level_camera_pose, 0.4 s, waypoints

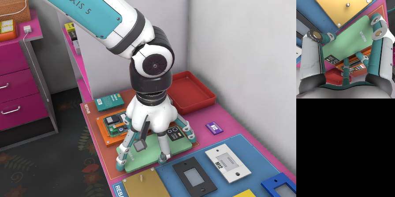R -21 462 419, -4 99 9, -39 -10 91, 72, tips 0 -50 146, 89 -29 145, 22 35 146, -22 35 146, -91 -29 145. Base. Camera 491, -4 62 79, 100 7 0
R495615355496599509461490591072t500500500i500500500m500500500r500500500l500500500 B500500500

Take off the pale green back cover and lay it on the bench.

R495618354496600509461490591058t500541483m499467486r503467486l502500501
